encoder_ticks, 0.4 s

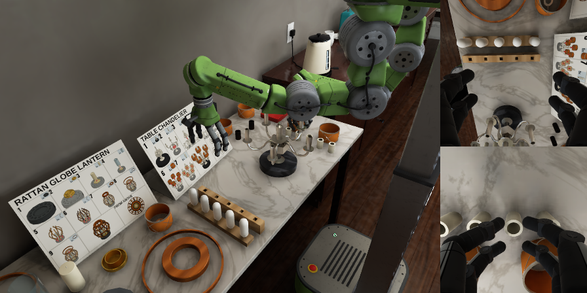R joints -7 -9 19 86 140 118 146, 424 -157 73, 0 0 -100, 100 1 0, 22, tips 18 -18 146, 18 19 146, -18 19 147, -18 -19 147. L joints 35 -9 84 40 116 153 -102, 442 449 327, 0 0 -100, 100 -5 0, 100, tips 18 58 147, 18 -58 147, -18 -58 147, -18 58 147. Torso joints 829. Base. Camera -178 1033 923, 56 -58 -58, -75 -65 -8
1973,1942,2264,3029,3645,3388,3711,22,18,-18,146,18,19,146,-18,19,147,-18,-19,147,2446,1947,3009,2498,3363,3793,883,100,18,58,147,18,-58,147,-18,-58,147,-18,58,147,829,0,0,2048

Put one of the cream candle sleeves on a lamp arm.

1974,1963,2225,2994,3687,3310,3752,22,18,-19,146,18,19,146,-18,19,146,-18,-19,147,2446,1948,3009,2497,3363,3793,884,101,18,58,147,18,-58,146,-18,-58,147,-18,58,146,829,0,0,2048
